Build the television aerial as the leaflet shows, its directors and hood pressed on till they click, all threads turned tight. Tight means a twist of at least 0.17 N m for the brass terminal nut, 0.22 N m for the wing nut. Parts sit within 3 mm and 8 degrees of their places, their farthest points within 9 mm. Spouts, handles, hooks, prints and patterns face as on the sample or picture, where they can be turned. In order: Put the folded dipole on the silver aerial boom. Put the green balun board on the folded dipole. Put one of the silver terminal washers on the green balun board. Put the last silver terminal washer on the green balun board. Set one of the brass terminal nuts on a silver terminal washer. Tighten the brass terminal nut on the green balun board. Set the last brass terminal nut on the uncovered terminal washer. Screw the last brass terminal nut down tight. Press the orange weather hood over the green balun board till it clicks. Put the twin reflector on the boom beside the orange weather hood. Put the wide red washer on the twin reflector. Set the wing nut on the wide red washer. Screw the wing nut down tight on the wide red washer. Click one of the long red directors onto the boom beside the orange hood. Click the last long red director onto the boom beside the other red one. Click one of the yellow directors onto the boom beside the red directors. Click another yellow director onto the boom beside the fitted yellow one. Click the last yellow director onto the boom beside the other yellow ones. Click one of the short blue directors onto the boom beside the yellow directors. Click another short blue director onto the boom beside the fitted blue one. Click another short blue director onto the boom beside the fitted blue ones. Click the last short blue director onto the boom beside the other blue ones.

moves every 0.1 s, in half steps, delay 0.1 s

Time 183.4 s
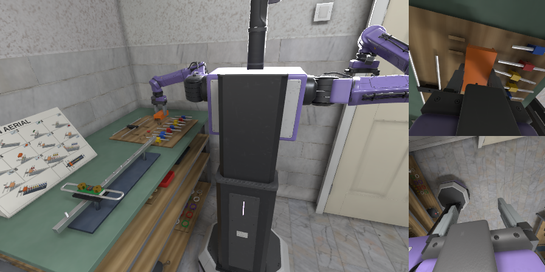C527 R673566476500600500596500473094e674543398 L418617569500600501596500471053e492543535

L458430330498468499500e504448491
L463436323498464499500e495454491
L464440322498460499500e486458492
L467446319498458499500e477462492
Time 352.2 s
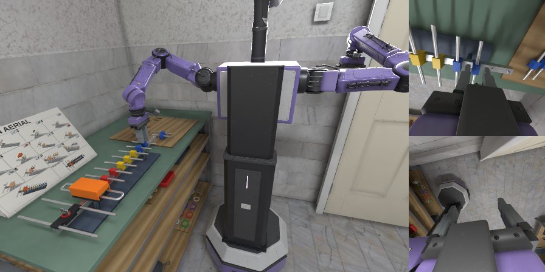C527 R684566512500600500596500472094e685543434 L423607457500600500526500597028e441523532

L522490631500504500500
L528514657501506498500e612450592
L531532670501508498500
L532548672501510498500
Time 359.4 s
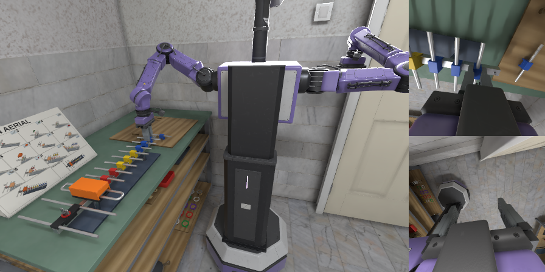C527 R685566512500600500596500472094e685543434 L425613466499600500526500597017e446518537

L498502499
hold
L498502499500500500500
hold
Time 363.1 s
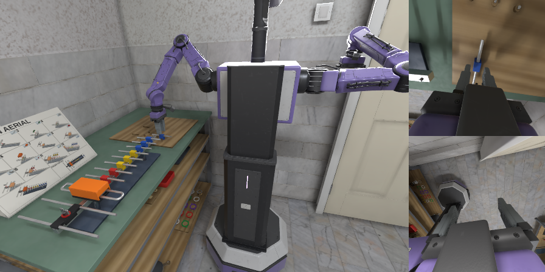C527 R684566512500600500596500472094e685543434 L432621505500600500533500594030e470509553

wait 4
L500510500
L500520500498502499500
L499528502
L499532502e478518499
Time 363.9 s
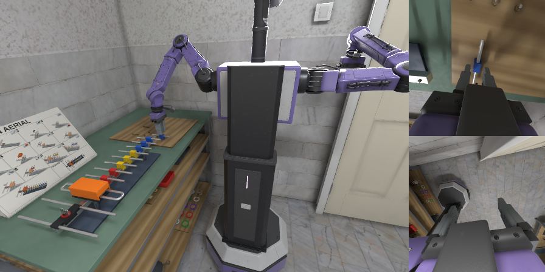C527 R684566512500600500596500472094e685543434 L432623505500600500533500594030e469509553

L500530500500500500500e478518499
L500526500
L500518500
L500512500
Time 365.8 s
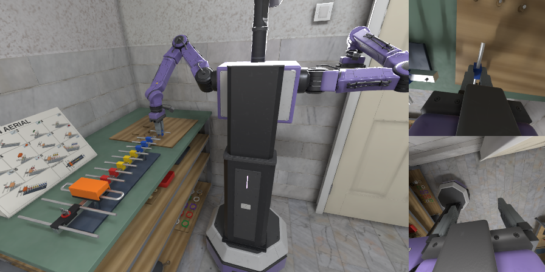C527 R684566512500600500596500472094e685543434 L431619501500600500533500594017e468510553

L485418382500488500500e453506472
L485446382500488500500e435516464
L488482405
L493508433498494499500
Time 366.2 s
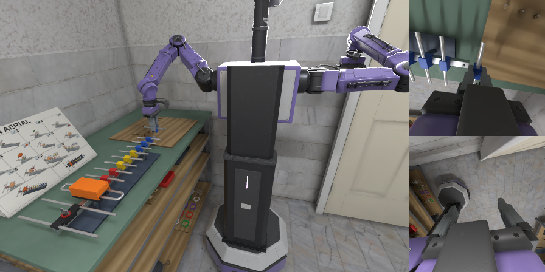C527 R684566512500600500596500472094e685543434 L429607484500600500528500596017e464509549

L497514463
hold
L499504493
L499502497
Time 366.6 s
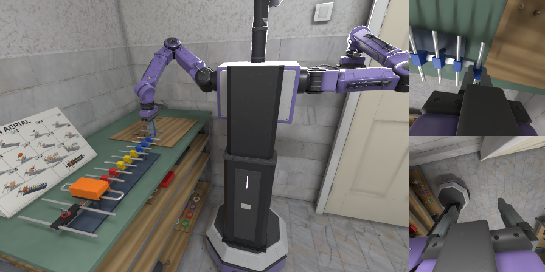C527 R684566512500600500596500472094e685543434 L429608477500600500526500597017e457512545

hold
hold
hold
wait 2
L502502501
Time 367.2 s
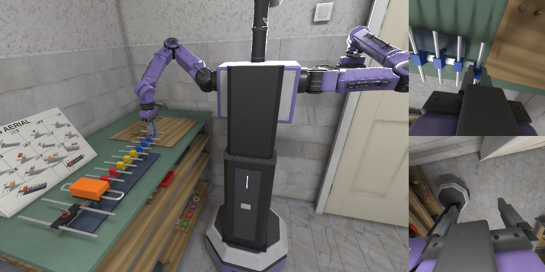C527 R684566512500600500596500472094e685543434 L428609477500600500526500597017e456512545

L501504503502500501500
L501508503
L499512502
L500514500
L500514500
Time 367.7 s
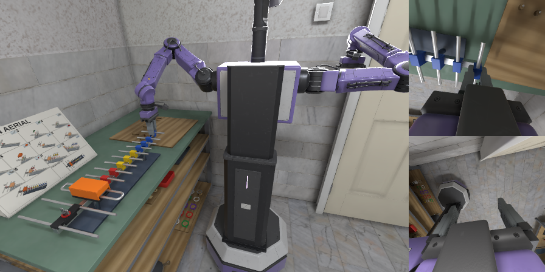C527 R684566512500600500596500472094e685543434 L429610477500600500526500597017e456512544

L500514500
L500514500
L500514500
L500514500
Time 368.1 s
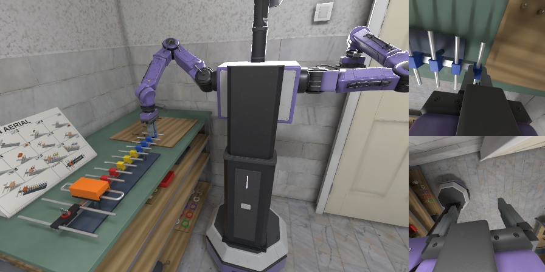C527 R684566512500600500596500472094e685543434 L429612477500600500526500597017e455513544

L500514500
L500520500
L500524500
L500528500
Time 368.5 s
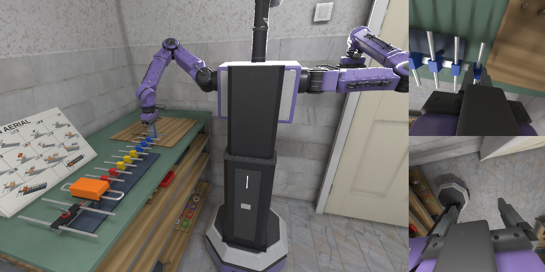C527 R685566512500600500596500472094e685543434 L429613477499600500526500597017e454513543

L500532500
L497502501
hold
hold
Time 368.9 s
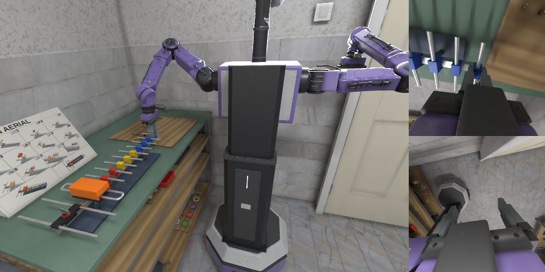C527 R685566512500600500596500472094e685543434 L428613477499600500526500597017e454513543

hold
hold
hold
L500502500
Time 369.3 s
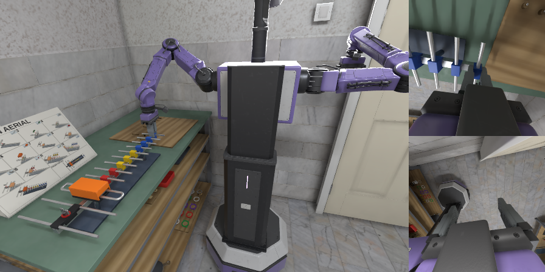C527 R684566512500600500596500472094e685543434 L428613477500600500526500597017e454513543

L500498500
L500494500
hold
hold
L500500500
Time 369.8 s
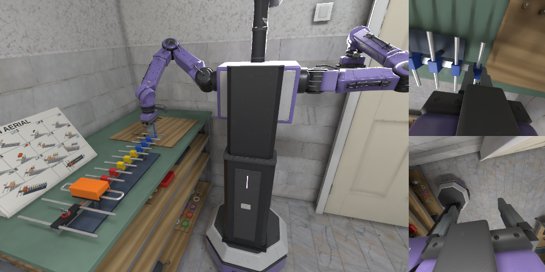C527 R684566512500600500596500472094e685543434 L428613477500600500526500597017e455513543

hold
hold
hold
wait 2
L502500501500500500513
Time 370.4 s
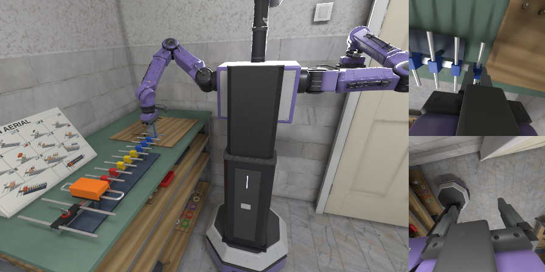C527 R684566512500600500596500472094e685543434 L428613477500600500526500597017e454513543

hold
hold
hold
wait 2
L500484500
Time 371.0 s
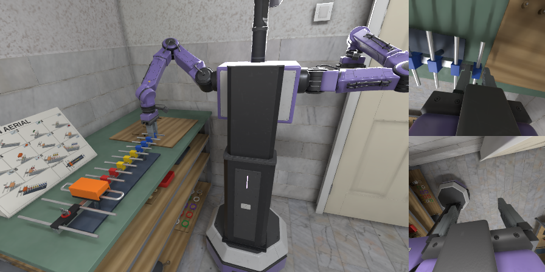C527 R684566512500600500596500472094e685543434 L429613477500600500526500597030e455513543

L500464500
L500436500
L500416500500500500530
L500400500
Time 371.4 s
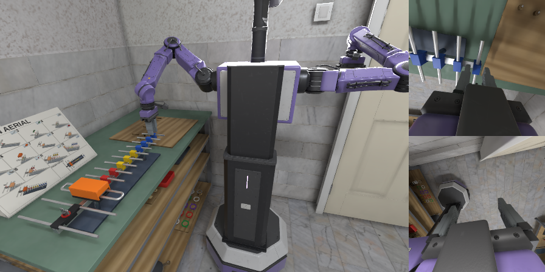C527 R684566512500600500596500472094e685543434 L429607477500600500526500597030e457511544

L500394500e544478520
L500402500e539482515
L500418500e530488511
L500444500
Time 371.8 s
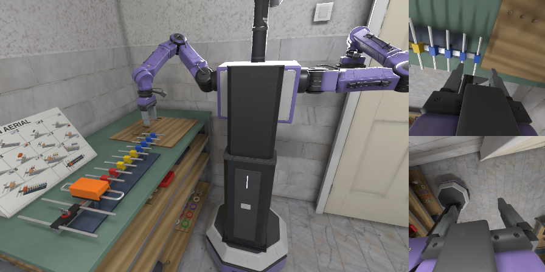C527 R684566512500600500596500472094e685543434 L429591477499600500526500597060e464508547

L500464500
L500480500
hold
hold
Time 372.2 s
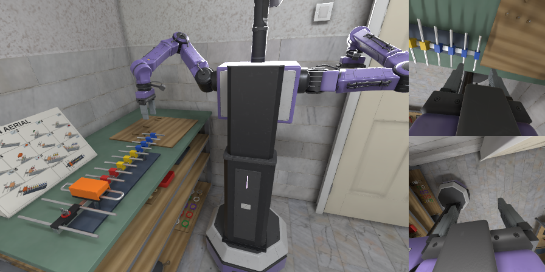C527 R684566512500600500596500472094e685543434 L429585477500600500526500597060e466506548

hold
hold
hold
hold
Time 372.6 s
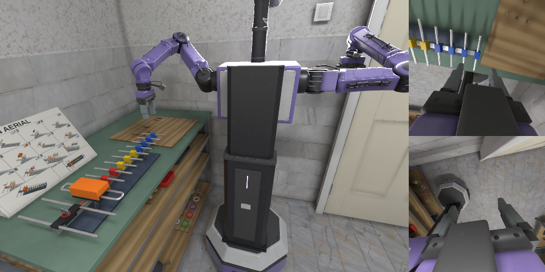C527 R684566512500600500596500472094e685543434 L429585477500600500526500597060e467506548

hold
hold
hold
hold
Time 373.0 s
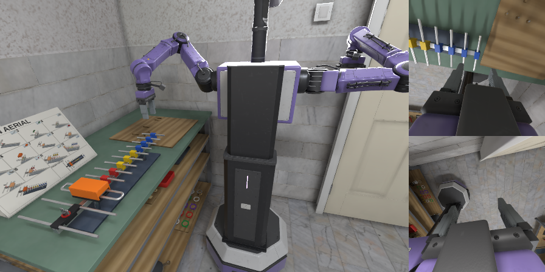C527 R684566512500600500596500472094e685543434 L429585477500600500526500597060e467506548

done
